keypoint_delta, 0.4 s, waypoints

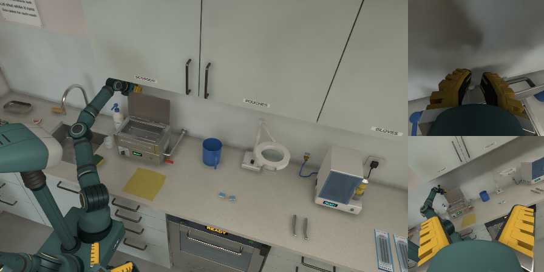R -250 940 448, 38 7 92, 89 24 -39, 87. L -376 1070 1576, 52 55 66, 79 0 -61, 19. Camera 1446, 3 68 73, 100 -4 0

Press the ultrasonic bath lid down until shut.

R500500500 L498500494497500503504500497
